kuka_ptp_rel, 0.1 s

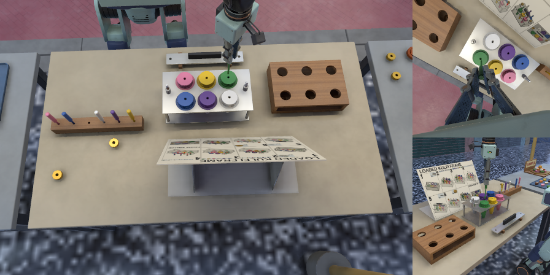R joints -34 20 10 108 -5 53 -2, 359 306 243, 0 -1 -100, 75 -66 0, 11. Torso joints 405. Base. Camera 866 207 1022, -32 2 -95, 5 100 1

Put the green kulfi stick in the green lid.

PTP_REL {A1 -0.03, A2 0.00, A3 0.01, A4 0.06, A5 -0.02, A6 -0.07, A7 0.06}
GRIP(6.7)
